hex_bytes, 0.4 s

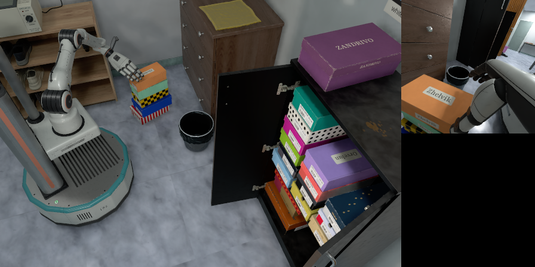R -454 1411 1716, 46 89 8, 63 -26 -73, 136, tips 22 -18 174, 30 151 176, 6 151 177, -18 151 172, -40 149 145. Base. Camera 1870, 0 77 64, 100 0 0

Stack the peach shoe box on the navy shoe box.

7C37E38617EF8157FF000800800800800800800800800800800800800800800800800800800
